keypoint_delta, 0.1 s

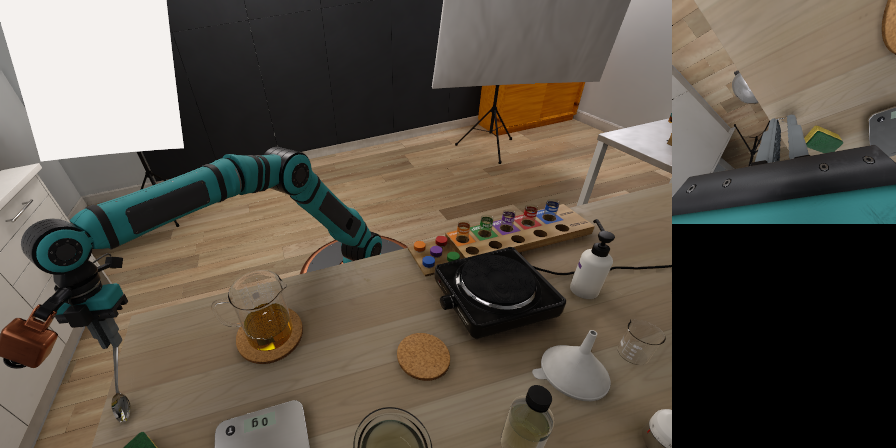R -522 560 446, 1 99 -15, 100 0 4, 12. Base. Camera 1603, -7 59 81, 99 12 0

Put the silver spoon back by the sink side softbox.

R499524540512495475489495474 B500500500
